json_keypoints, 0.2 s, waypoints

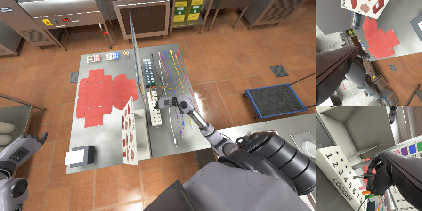R 442 -192 117, 56 16 -81, 21 93 32, 0, tips 12 36 108, 22 56 109, 5 45 63, -12 43 56, -28 41 51. L 545 431 353, 76 41 -49, -28 90 33, 71, tips 15 12 123, 26 -104 124, 5 -44 74, -11 -40 66, -27 -37 59. Base. Head -34 69. Camera 206 -32 843, 30 -20 -93, -57 -82 0
{"right": {"points": [375.4, -210.9, 214.8, 440.3, -201.4, 113.9, 444.4, -182.9, 120.3], "thumb": [11.5, 36.0, 107.7], "index": [21.6, 55.5, 109.2], "middle": [5.0, 44.7, 62.5], "ring": [-11.8, 42.8, 55.6], "little": [-27.9, 40.7, 50.9]}, "left": {"points": [453.5, 381.0, 411.8, 532.5, 472.0, 367.5, 558.0, 389.6, 337.8], "thumb": [15.0, 12.3, 123.0], "index": [25.8, -104.4, 124.5], "middle": [5.0, -43.6, 74.2], "ring": [-11.3, -40.1, 66.2], "little": [-27.0, -37.3, 59.4]}, "base": [0.0, 0.0, 0.000], "head": [-0.601, 1.201]}

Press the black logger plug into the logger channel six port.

{"right": {"points": [383.5, -208.6, 201.3, 467.6, -196.8, 115.9, 469.3, -178.0, 122.6], "thumb": [19.5, 56.9, 95.7], "index": [20.6, 35.5, 95.2], "middle": [5.0, 44.5, 62.7], "ring": [-11.6, 42.8, 55.5], "little": [-27.5, 39.9, 50.8]}, "left": {"points": [453.7, 381.0, 411.9, 532.7, 472.1, 367.7, 558.3, 389.3, 337.8], "thumb": [15.0, 12.0, 123.1], "index": [25.9, -104.4, 124.4], "middle": [5.0, -44.0, 74.1], "ring": [-11.1, -39.4, 66.4], "little": [-26.9, -37.4, 59.3]}, "base": [0.1, -0.1, 0.000]}
